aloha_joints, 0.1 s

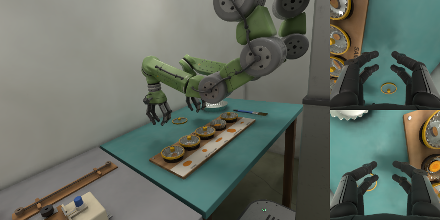R joints -28 -5 55 58 116 147 -21, 463 -17 78, -3 -9 -100, -98 22 1, 34, tips 18 -25 146, 18 25 147, -18 25 147, -18 -24 147. L joints 9 -21 67 67 119 148 -52, 461 255 102, 0 0 -100, 95 30 0, 28, tips 19 22 147, 18 -22 146, -18 -22 146, -18 22 146. Torso joints 708. Base. Camera -206 751 413, 74 -60 -30, -66 -74 -15
[0.149, -0.359, 1.170, 1.164, 2.085, 2.589, -0.899, 0.22, 0.019, 0.022, 0.147, 0.018, -0.022, 0.146, -0.018, -0.022, 0.146, -0.018, 0.022, 0.146, -0.483, -0.083, 0.967, 1.005, 2.031, 2.564, -0.361, 0.27, 0.018, -0.025, 0.146, 0.018, 0.025, 0.147, -0.018, 0.025, 0.147, -0.018, -0.024, 0.147, 0.708, 0.000, 0.000, 0.000]

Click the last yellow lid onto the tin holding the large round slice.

[0.150, -0.359, 1.170, 1.163, 2.085, 2.590, -0.901, 0.22, 0.019, 0.022, 0.147, 0.018, -0.022, 0.146, -0.018, -0.023, 0.147, -0.018, 0.023, 0.147, -0.476, 0.171, 0.776, 0.898, 2.124, 2.447, -0.271, 0.27, 0.018, -0.025, 0.146, 0.018, 0.025, 0.147, -0.018, 0.025, 0.147, -0.018, -0.025, 0.147, 0.708, 0.000, 0.000, 0.000]
